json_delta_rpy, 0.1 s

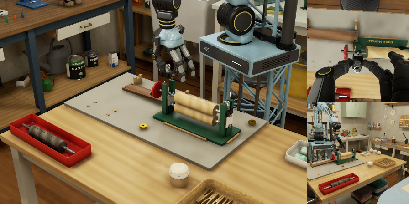R 536 155 211, -1 0 -100, -29 96 0, 24, tips 0 -26 175, 30 94 176, 0 21 178, -30 94 176. Base. Camera 1444 1498 936, -47 -75 -47, -84 54 -2

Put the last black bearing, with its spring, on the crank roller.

{"arm": {"position": {"x": 0.1, "y": 0.1, "z": -2.7}, "grip": 0.06}}
